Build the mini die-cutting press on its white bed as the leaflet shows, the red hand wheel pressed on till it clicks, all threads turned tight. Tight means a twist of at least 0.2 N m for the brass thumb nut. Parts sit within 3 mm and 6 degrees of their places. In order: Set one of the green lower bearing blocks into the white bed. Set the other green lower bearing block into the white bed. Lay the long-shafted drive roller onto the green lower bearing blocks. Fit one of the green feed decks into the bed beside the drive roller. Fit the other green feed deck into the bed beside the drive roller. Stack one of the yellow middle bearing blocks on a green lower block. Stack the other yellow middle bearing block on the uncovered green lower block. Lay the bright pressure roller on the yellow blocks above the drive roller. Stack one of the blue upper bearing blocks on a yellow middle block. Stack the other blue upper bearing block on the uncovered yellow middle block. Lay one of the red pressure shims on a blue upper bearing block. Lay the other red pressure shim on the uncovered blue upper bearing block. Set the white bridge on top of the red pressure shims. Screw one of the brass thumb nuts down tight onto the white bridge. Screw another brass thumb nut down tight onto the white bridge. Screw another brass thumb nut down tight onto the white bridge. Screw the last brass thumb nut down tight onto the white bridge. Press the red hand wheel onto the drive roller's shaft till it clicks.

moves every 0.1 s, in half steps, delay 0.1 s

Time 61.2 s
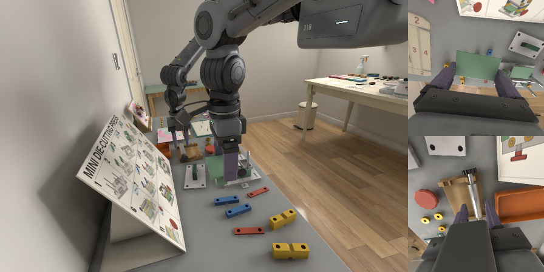C525 R470598438500600500403500474040e508486486 L514565351500600500482500598087e564467306

L542484603500494500500e464476542
L545492601500494500500e459480553
L545498601501494498500e458494557
L544506603
L545518601
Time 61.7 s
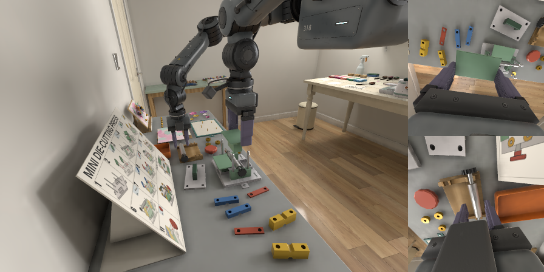C525 R470597438500600500403500474040e508486486 L526561379500600500475501597087e553463319

L541536594
L535558584
L529578568
L520594547
L513594528
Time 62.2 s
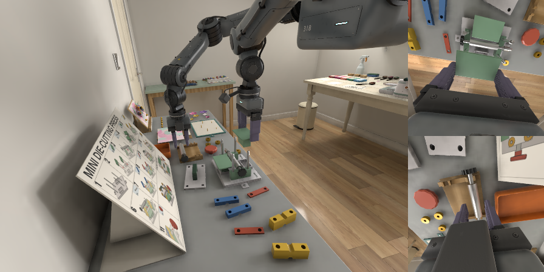C525 R470598438500600500403500474040e508487486 L536574404501600499475501597087e543475338

L506578514
L501556504
L498534499
L501518498
hold
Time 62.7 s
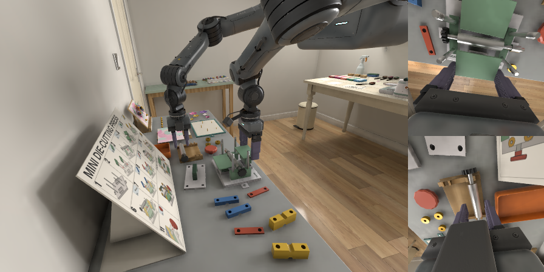C525 R470598438500600500403500474040e508487486 L538593408501600500475500597087e543488344

L500500500
hold
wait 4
L500502500500498500500
L500508500
L500510500500498500500
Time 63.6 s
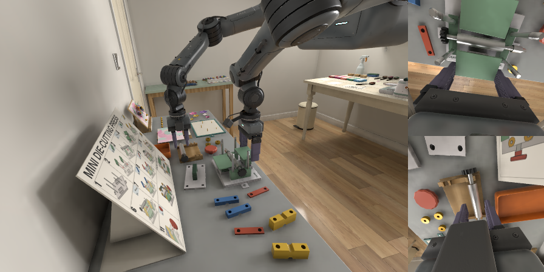C525 R470598438500600500403500474040e508487486 L538594408501600500474500597087e543489344

L500510500
L500510500
L500510500
L500510500
L500512500
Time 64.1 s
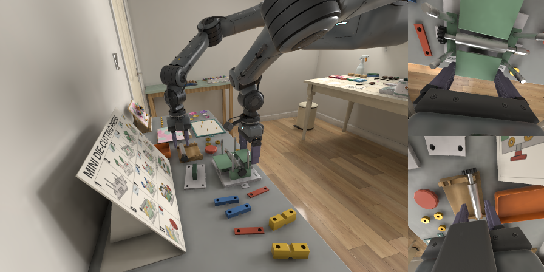C525 R470598438500600500403500474040e508487486 L538597408501600500474500596087e543491345

L500508500
hold
hold
L500500500
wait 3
L500500500500500500510
hold
hold
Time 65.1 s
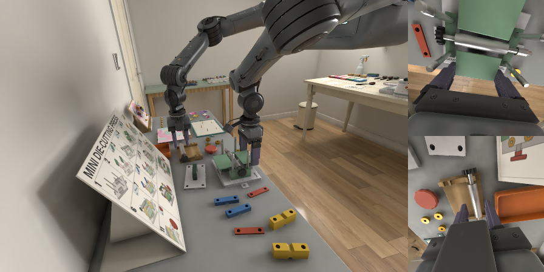C525 R470598438500600500403500474040e508487486 L538598408501600500474500596087e544492345

hold
hold
hold
L500492500500498500500
L500474500500490500500
L500452492500478500500
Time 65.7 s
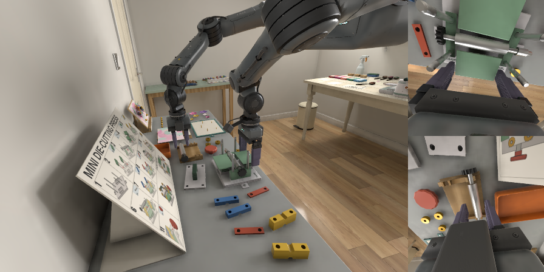C525 R470598438500600500403500474040e508487486 L538598408501600500473500596094e544491345

L502426478500458500500
L506418456500442500500e511456443
L512436427500430500500e520440427
L516464405498424499500e534454412
L516492395498420499500e551488404
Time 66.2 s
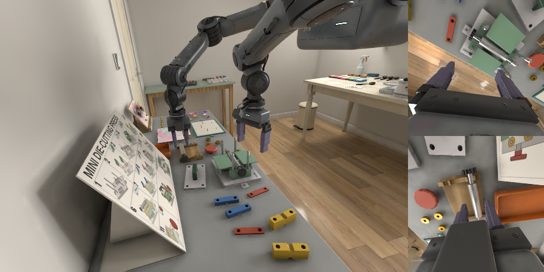C525 R470598438500600500403500474040e508487486 L540580398500600500434500575094e546480332

L519516393500418500500e566512402
L521528394500418500500e572516412
L518534395500420500500e578518418
L517540399500424500500e588530422
L517542399500430500500e586526436
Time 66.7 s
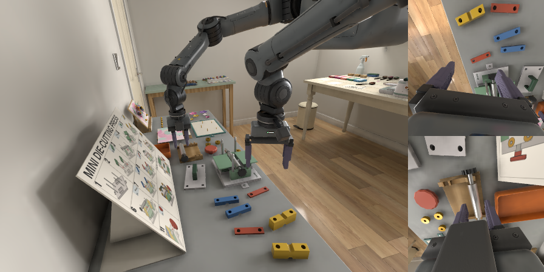C525 R470598438500600500403500474040e508487486 L544584369500600500400500507094e565482306

L517544401500438500500
L513544414500452500500
L509540442500476500500
L505530472
L501516490
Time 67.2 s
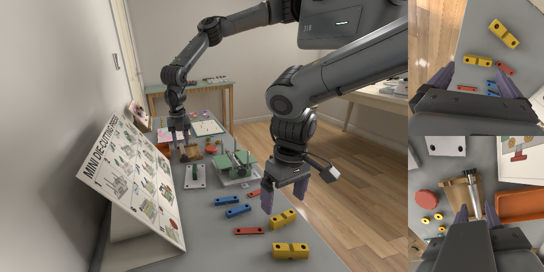C525 R470598438500600500403500474040e508487486 L549596345500600500409500458094e584487293

hold
hold
hold
hold
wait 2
L500516500500500500492
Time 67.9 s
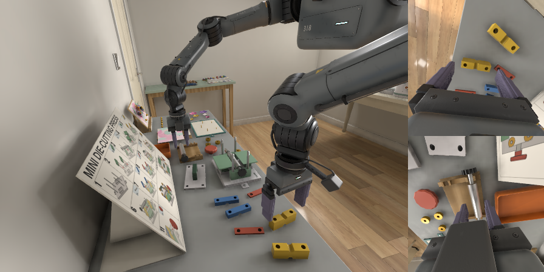C525 R470598438500600500403500474040e508487486 L549598344500600500409500458094e585488293

L501532498
L502536499
L500528500
L500516500
L500504500
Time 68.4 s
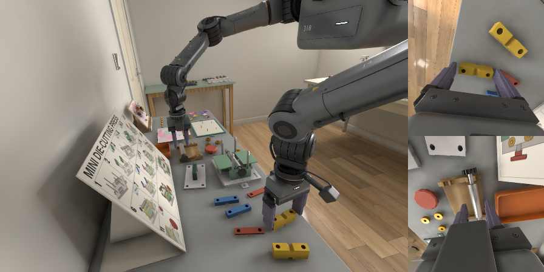C525 R470598438500600500403500474040e508487486 L549605343500600500409500458086e584491294

hold
hold
hold
hold
L500500500500500500476
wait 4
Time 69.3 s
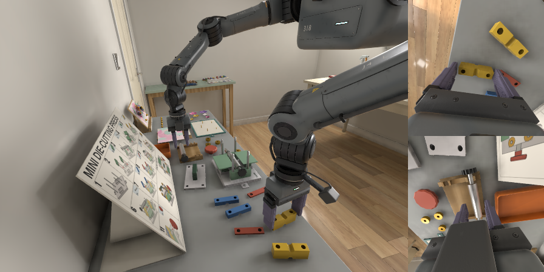C525 R470598438500600500403500474040e508487486 L549605343500600500409500458075e584492294

hold
L499488504
L497468510e492480498
L488448530500502500500
L476434558500506500500
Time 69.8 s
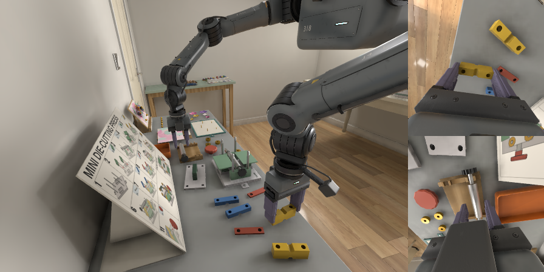C525 R470598438500600500403500474040e508487486 L548600345500600500409500458073e584490294

L467432582500506500500
L464438596498506499500
L462446600498508499500e416486564
L460452601500508500500e415476574
L460454601500506500500e417464583
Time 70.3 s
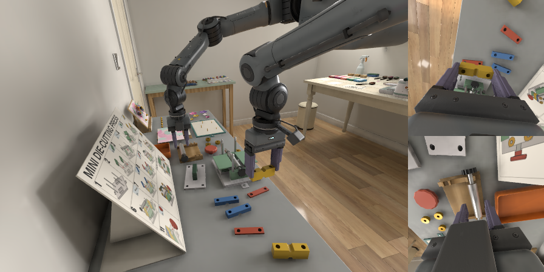C525 R470597438500600500403500474040e508487486 L539583369499600500406499465073e566485305

L461456603500508500500e424460587
L461456603501508498500e430448597
L461458603501506498500e443456596
L459464605500506500500e455478596
L460476607502506501500e459470605
